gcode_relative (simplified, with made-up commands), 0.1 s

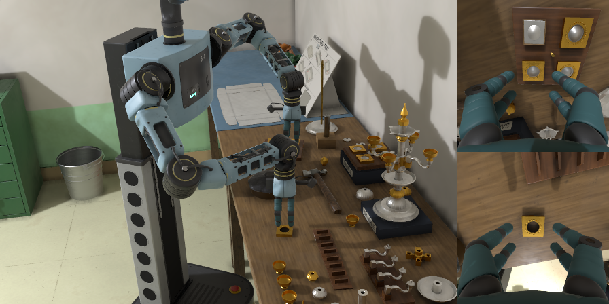R 442 -129 61, 0 0 -100, 29 -96 0, 60, tips 19 -38 131, 19 38 131, -19 38 131, -19 -38 131. L 309 351 83, 0 0 -100, -24 97 0, 57, tips 19 37 131, 19 -37 131, -19 -37 131, -19 36 131. Base. Camera 898 -1430 967, -39 81 -45, 91 41 -6

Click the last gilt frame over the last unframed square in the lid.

T1 G91 G1 X-0.2 Y-0.2 Z-9.9 A0.0 B0.0 C-0.3 S59.5
T2 G91 G1 X0.0 Y0.0 Z0.0 A0.0 B0.0 C0.0 S56.7
